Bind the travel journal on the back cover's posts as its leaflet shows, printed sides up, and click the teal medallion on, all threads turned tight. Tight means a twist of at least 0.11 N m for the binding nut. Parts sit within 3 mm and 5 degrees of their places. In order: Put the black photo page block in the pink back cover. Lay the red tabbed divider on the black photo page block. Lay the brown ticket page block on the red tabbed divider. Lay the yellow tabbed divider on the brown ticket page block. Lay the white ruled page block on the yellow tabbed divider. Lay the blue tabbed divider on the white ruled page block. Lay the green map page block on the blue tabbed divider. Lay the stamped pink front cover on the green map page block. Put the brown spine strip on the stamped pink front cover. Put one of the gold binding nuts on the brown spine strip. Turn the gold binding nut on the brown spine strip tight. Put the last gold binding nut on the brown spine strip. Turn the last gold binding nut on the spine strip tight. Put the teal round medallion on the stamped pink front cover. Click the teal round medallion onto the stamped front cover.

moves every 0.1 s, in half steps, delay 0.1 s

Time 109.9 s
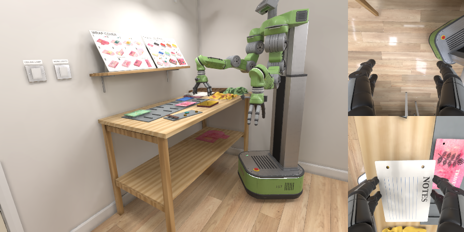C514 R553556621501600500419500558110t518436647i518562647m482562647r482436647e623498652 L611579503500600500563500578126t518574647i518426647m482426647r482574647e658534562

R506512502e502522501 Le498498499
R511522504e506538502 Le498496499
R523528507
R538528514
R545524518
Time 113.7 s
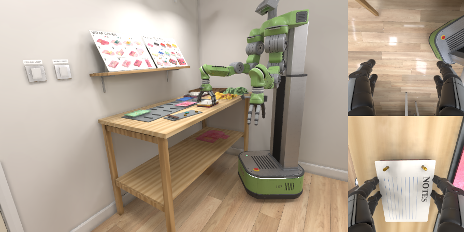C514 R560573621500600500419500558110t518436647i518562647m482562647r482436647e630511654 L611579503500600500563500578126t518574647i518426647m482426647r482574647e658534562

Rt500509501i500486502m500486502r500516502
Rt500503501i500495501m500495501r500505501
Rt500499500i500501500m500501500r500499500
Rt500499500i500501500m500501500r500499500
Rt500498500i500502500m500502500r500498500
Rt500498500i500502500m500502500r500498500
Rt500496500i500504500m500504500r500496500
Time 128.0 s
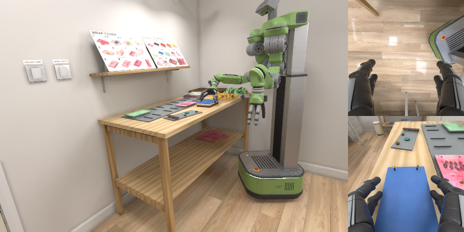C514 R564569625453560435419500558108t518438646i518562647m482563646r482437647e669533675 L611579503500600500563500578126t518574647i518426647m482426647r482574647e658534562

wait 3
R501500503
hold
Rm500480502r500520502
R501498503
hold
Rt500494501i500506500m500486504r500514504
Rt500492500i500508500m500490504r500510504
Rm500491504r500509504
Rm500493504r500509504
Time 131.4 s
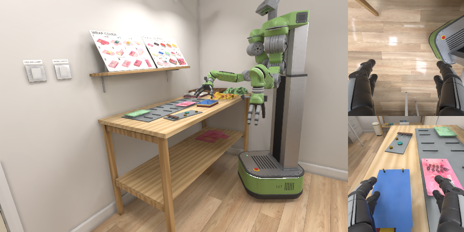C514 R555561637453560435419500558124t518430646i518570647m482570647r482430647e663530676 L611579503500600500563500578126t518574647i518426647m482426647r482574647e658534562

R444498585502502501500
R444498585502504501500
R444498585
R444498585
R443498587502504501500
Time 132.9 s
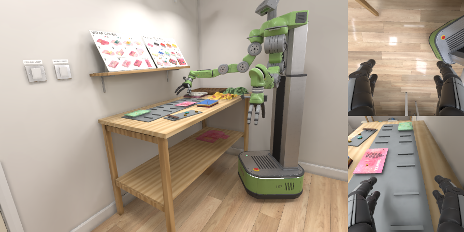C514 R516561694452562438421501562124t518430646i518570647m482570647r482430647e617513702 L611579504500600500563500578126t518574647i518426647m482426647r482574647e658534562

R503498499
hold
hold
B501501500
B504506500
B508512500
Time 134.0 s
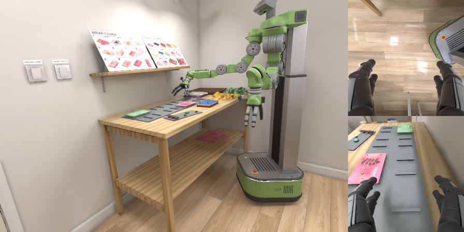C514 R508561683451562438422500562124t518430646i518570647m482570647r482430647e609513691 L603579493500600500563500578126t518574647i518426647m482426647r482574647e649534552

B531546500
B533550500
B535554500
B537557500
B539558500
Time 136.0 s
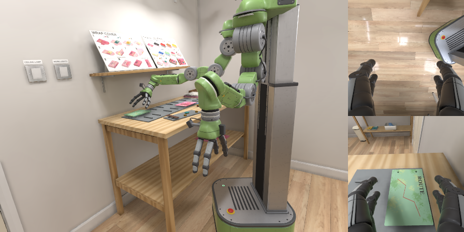C514 R431561583451562438422500562124t518430646i518570647m482570647r482430647e532513592 L526579394500600500563500578126t518574647i518426647m482426647r482574647e573534453

hold
hold
hold
R500506500
R495516496e491510501 Le498498499
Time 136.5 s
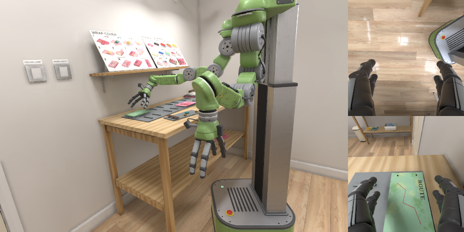C514 R429561582451562438422500562124t518430646i518570647m482570647r482430647e530513590 L524579392500600500563500578126t518574647i518426647m482426647r482574647e571534451

R493526496
R494530498
R498530499
R502528501
R502520501
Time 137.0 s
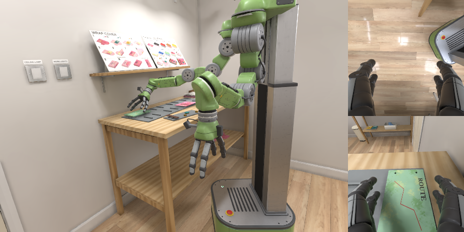C514 R427568581451562438421500562124t518430646i518570647m482570647r482430647e528515591 L524579392500600500563500578126t518574647i518426647m482426647r482574647e571533451

R502512501
R502506501
R503502499
hold
hold
hold
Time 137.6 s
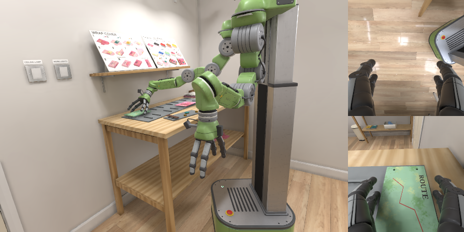C514 R427571581451562438422500562124t518430646i518570647m482570647r482430647e527516591 L524579392500600500563500578126t518574647i518426647m482426647r482574647e571533451

R502498501
Rt500507500i500495500m500495500r500504499
hold
Ri500495500m500495500r500504500
Rt500502500i500496500m500496500r500504500
Rt500501500
Rt500498501r500503501
Rt500503502i500492502m500491502r500510502
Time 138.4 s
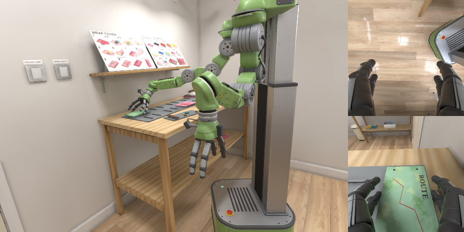C514 R427571581451562438422500562109t518437646i518562647m482564646r482435646e527516591 L524579392500600500563500578126t518574647i518426647m482426647r482574647e571533451

Rt500509502i500484502m500482503r500518503
Rt500514502i500478502m500476503r500524503
hold
Rt500493498i500513498m500499500r500502500
hold
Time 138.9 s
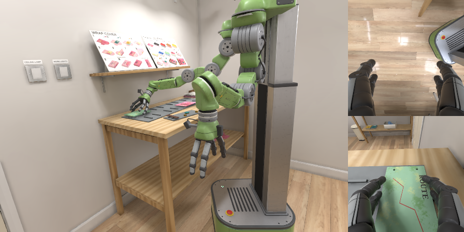C514 R427571581451562438422500562076t518449649i518542649m482562647r482437647e527516591 L524579392500600500563500578126t518574647i518426647m482426647r482574647e571533451

hold
Rm500497500r500504500
hold
Rm500496500r500505501
R502496501i500501500r500505501
R502494501m500495501
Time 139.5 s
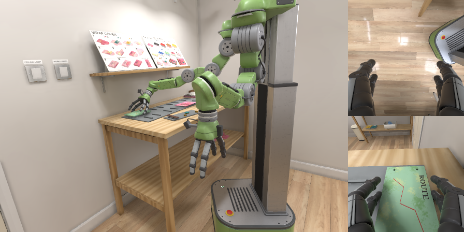C514 R427571581451562438422500562107t518438647i518561647m482564646r482436646e527516591 L524579392500600500563500578126t518574647i518426647m482426647r482574647e571533451

R503488499r500506501
R504482499m500494501
R503476499
R502470501m500493501r500507501
R502470501e503498499
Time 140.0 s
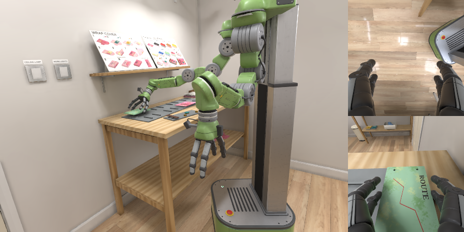C514 R427568581451562438422500562108t518438647i518562647m482564646r482436646e528515590 L524579392500600500563500578126t518574647i518426647m482426647r482574647e571533451

R502474501m500493502
R503480499m500492502r500508502
R503484499
Rm500491502
R502496501
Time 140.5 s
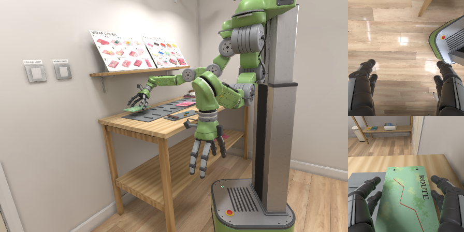C514 R427562581451562438422500562108t518438647i518562647m482564646r482437646e529515590 L524579392500600500563500578126t518574647i518426647m482426647r482574647e571534451

Rm500491502r500509502
Rm500491502
Rm500490502r500510502
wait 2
R503496497m500489502r500511502
hold
Rm500489501r500511501
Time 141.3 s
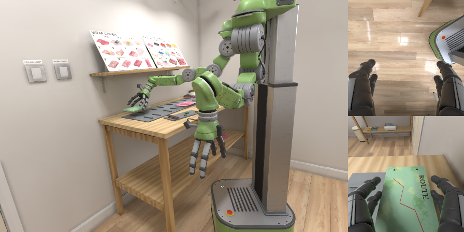C514 R427562581451562438422500562108t518438647i518562647m482563646r482437646e529515590 L524579392500600500563500578126t518574647i518426647m482426647r482574647e571534451

Rm500488501
Rr500512501
R506496502
R522494505m500488502
R541494509r500513502
R563492513499498502500m500487502
R580490519
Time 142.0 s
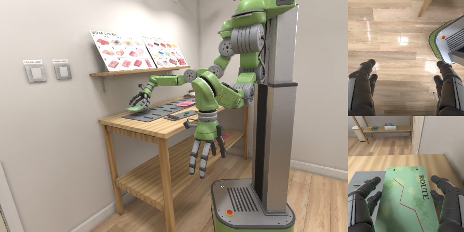C514 R431562582451562439422500562108t518438647i518562647m482563646r482437646e533517589 L524579392500600500563500578126t518574647i518426647m482426647r482574647e571534451

R594490521498498499500r500514502
R602488524498496499500m500486503
R604488524r500514503
R605488525498496499500
R605488525m500485502r500515503e564514489 Le500498500
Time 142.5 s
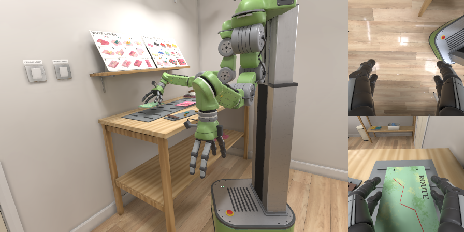C514 R456559588451561438421499561108t518438647i518562647m482563646r482437646e552524587 L524579392500600500563500578126t518574647i518426647m482426647r482574647e571534451

R605488525498496499500
R605490525498494499500
R604490524m500485502
R596490522r500516502
R586490519498496499500m500484502
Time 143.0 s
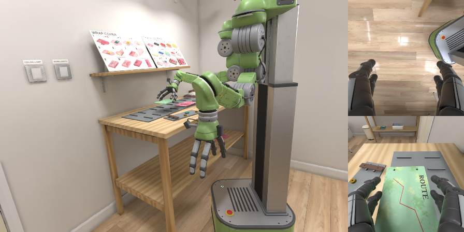C514 R483556594452561437420499560108t518438647i518562647m482563647r482437647e570525582 L524579392500600500563500578126t518574647i518426647m482426647r482574647e571533451

R569492515
R551496512499496497500r500517502
R529498507
hold
hold
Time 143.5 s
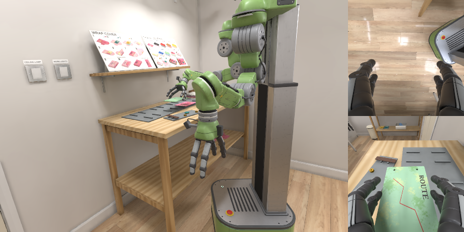C514 R499554598453561436419500558108t518438647i518562647m482563647r482437647e578523579 L524579392500600500563500578126t518574647i518426647m482426647r482574647e571533451

Rm500483501r500518501
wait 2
Rm500482502
Rr500518502
Rm500481502
B498499500
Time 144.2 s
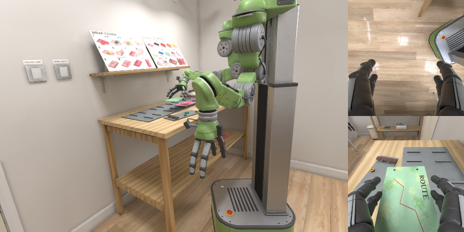C514 R499554598454561435419500558108t518438647i518562647m482563646r482437646e577523579 L524579392500600500563500578126t518574647i518426647m482426647r482574647e571533451

B496498500
Rr500519502 B494497500
Rm500480503 B494496500
B493495500
Rr500519503 B492495500
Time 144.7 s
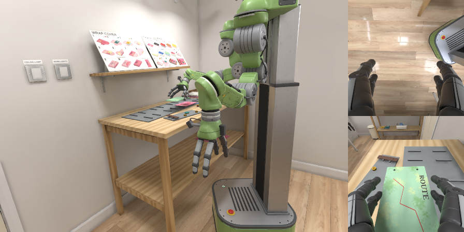C514 R502554599454561435419500558108t518438647i518562647m482563646r482437646e580522580 L527579393500600500563500578126t518574647i518426647m482426647r482574647e573533452

Rm500479502 B491495500
Rr500520503 B491495500
B491494500
Rm500479502 B492494500
B492495500
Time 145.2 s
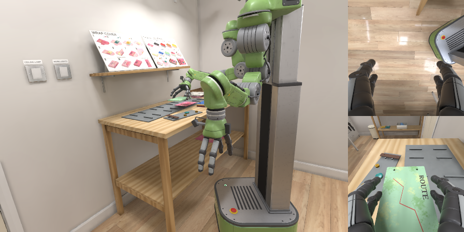C514 R507554602454561435419500558108t518438647i518562647m482563646r482437646e584522583 L532579396500600500563500578126t518574647i518426647m482426647r482574647e578533454

Rr500521502 B492496500
B493496500
Rr500522502 B494496500
R502498501 B494496500
Rm500478502 B495497500
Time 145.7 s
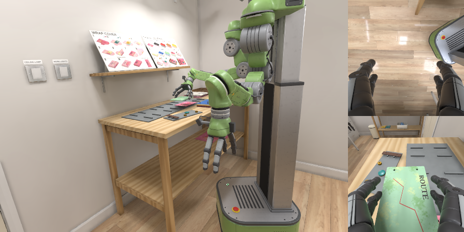C514 R511554604454561435419500558108t518438647i518562647m482563646r482437646e588523585 L535579398500600500563500578126t518574647i518426647m482426647r482574647e582533456

hold
Rr500523502 B499499500
hold
B499499500
B497499500
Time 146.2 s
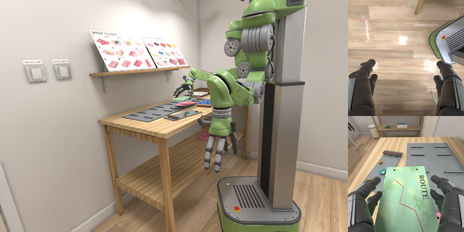C514 R512554604454561435419500558108t518438647i518562647m482563646r482437646e590522586 L537579398500600500563500578126t518574647i518426647m482426647r482574647e583533457

Rm500477502r500524502 B496498500
B495497500
B494496500
B493495500
B492495500
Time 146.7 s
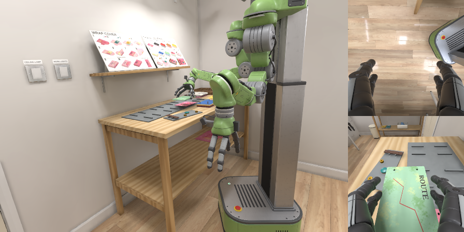C514 R515554606454561435419500558108t518438647i518562647m482563646r482437646e592522587 L539579400500600500563500578126t518574647i518426647m482426647r482574647e586533458

Rr500525502 B491495500
B491495500
Rm500476502 B491495500
B491495500
Rr500526501 B492495500
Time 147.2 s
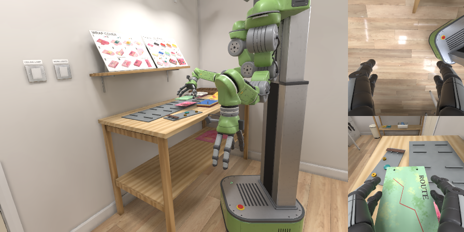C514 R520554608454561435419500558108t518438647i518562647m482563646r482437646e597522590 L544579402500600500563500578126t518574647i518426647m482426647r482574647e590533461

B493495500
B493495500
Rm500475502 B493496500
B495497500
Rr500526502 B496498500
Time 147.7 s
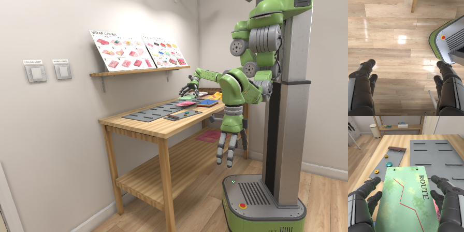C514 R524555610454561435419500558108t518438647i518562647m482563646r482438646e601522592 L548579404500600500563500578126t518574647i518426647m482426647r482574647e594533463

B497498500
hold
Rm500474502
Rr500527502 B499499500
B497498500
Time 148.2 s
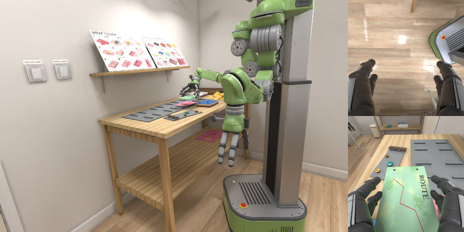C514 R525554611454561435419500558108t518438647i518562647m482563646r482438646e603522592 L549579405500600500563500578126t518574647i518426647m482426647r482574647e596533464

B496498500
B495497500
Rm500473502 B494496500
B492495500
B492495500
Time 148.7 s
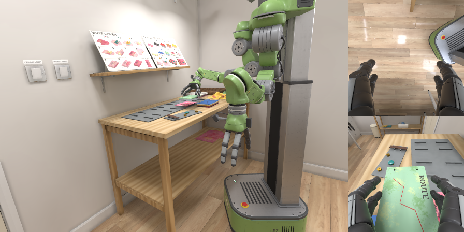C514 R528554612454561435419500558108t518438647i518562647m482563646r482438646e605522594 L552579406500600500563500578126t518574647i518426647m482426647r482574647e598533465

Rr500528502 B492495500
B491495500
Rm500472502 B491495500
B491494500
B492495500
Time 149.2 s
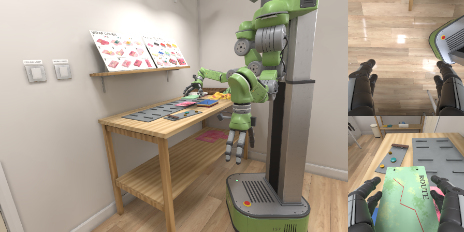C514 R532554615454561435419500558108t518438647i518562647m482563646r482438646e610522596 L557579409500600500563500578126t518574647i518426647m482426647r482574647e603533467

B492495500
B493496500
Rr500529502 B494496500
Rm500471502 B495497500
B496497500
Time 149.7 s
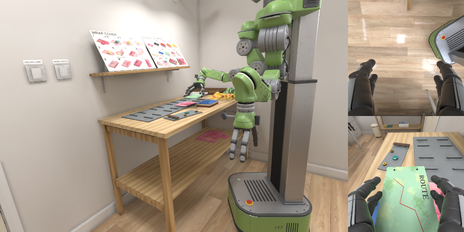C514 R536554617454561435419500558108t518438647i518562647m482563646r482438646e614522598 L561579411500600500563500578126t518574647i518426647m482426647r482574647e607533469

B497498500
hold
hold
Rr500530502 B499499500
Rm500470502 B497498500
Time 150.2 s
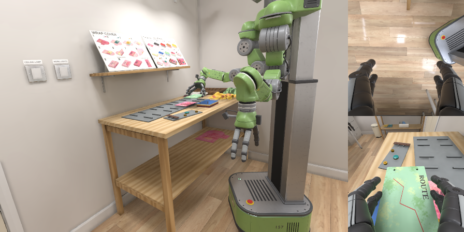C514 R537554618454561435419500558108t518438647i518562647m482563646r482438646e615522599 L562579411500600500563500578126t518574647i518426647m482426647r482574647e609533470

B495498500
B494497500
B494496500
B493495500
B492495500
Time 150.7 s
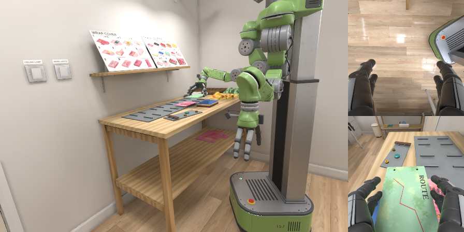C514 R541554619454561435419500558108t518438647i518562647m482563646r482438646e618522600 L565579413500600500563500578126t518574647i518426647m482426647r482574647e611533472

Rm500469502 B492495500
Rr500531502 B492495500
B491495500
B491494501
Rm500469501 B491494500
